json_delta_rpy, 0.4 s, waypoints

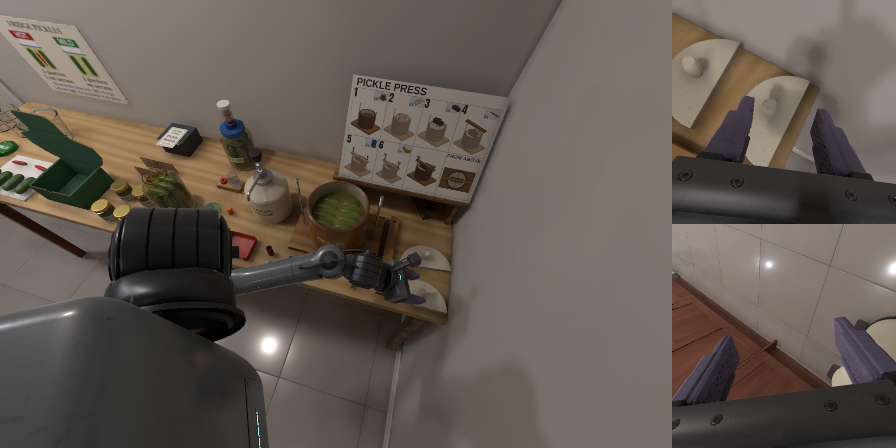R -32 -165 658, -63 10 -77, 76 -8 -64, 94. L 452 258 894, 72 -14 -68, -20 -98 0, 57. Base. Head 75 57. Camera 178 67 1610, 14 52 -84, 97 -25 0

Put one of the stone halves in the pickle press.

{"right": {"position": {"x": -0.1, "y": 0.0, "z": 0.0}}, "left": {"position": {"x": 17.6, "y": 12.7, "z": -22.2}, "rotation": {"roll": -0.2, "pitch": -0.6, "yaw": 1.2}, "grip": 0.49}, "head": {"pan": -0.1, "tilt": 0.0}}
